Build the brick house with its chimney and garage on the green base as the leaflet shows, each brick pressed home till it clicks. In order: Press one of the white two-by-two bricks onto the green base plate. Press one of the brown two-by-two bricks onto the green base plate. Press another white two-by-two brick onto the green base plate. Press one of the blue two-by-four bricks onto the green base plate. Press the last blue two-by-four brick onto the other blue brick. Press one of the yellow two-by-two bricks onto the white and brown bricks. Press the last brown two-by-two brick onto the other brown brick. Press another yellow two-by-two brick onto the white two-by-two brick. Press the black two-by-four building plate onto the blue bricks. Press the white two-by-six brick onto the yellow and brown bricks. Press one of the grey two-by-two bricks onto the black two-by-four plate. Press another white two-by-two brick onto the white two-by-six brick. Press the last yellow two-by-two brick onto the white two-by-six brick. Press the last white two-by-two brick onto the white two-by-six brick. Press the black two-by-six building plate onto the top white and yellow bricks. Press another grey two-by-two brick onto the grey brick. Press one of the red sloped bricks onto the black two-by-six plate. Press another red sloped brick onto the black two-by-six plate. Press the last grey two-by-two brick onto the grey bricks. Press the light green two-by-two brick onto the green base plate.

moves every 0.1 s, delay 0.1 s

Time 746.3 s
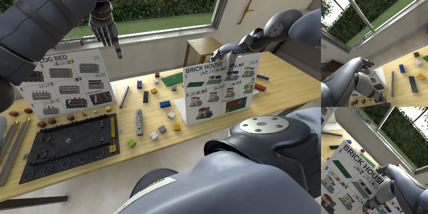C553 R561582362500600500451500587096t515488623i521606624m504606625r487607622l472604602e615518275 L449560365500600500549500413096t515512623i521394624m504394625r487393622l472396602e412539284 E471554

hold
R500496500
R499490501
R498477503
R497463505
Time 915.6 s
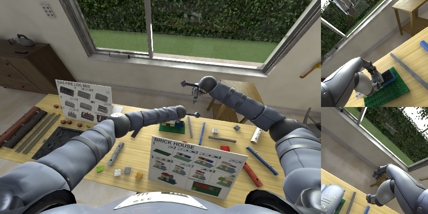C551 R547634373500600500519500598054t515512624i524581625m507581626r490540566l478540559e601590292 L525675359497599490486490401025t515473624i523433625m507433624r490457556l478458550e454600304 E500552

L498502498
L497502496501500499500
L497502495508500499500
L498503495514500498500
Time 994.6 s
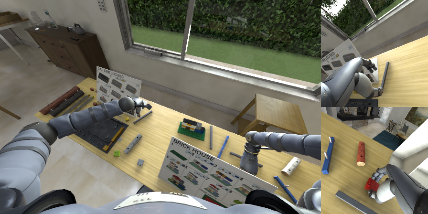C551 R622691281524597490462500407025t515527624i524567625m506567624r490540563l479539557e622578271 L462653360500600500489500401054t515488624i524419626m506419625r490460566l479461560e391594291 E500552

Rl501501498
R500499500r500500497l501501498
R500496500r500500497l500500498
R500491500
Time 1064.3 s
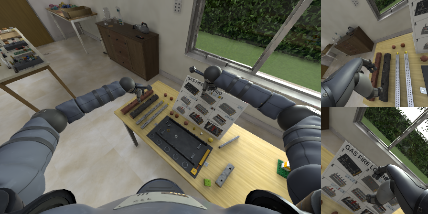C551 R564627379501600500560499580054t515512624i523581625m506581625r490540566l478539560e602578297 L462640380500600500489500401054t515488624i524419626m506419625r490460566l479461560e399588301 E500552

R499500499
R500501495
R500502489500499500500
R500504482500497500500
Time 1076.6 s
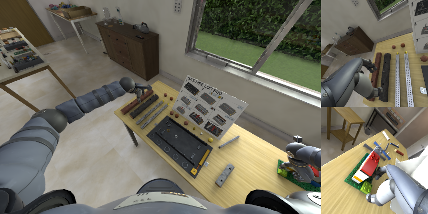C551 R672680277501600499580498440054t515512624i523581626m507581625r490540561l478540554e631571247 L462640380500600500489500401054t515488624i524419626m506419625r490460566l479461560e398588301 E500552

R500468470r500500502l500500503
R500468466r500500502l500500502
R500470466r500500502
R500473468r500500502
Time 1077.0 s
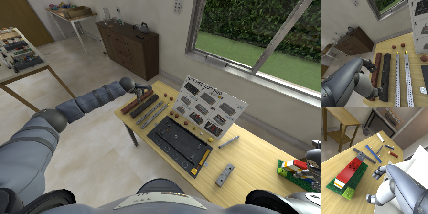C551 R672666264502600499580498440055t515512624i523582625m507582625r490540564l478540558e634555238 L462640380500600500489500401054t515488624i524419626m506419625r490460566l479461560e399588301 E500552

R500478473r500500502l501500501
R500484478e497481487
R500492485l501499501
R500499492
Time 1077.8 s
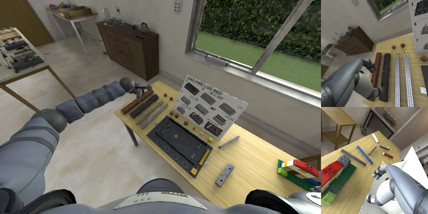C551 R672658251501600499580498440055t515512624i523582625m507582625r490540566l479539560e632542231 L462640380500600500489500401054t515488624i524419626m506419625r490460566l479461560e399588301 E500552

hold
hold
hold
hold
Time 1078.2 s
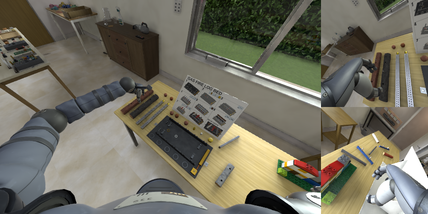C551 R672658252501600499580498440055t515512624i523582625m507582625r490540566l479539560e632542231 L462640380500600500489500401054t515488624i524419626m506419625r490460566l479461560e399588301 E500552

hold
hold
hold
hold
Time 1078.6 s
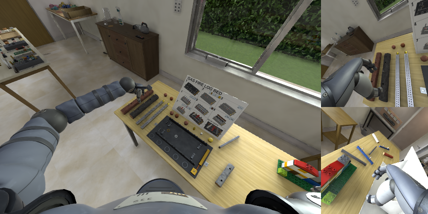C551 R672658252501600499580498440055t515512624i523582625m507582625r490540566l479539560e632542231 L462640380500600500489500401054t515488624i524419626m506419625r490460566l479461560e399588301 E500552

done
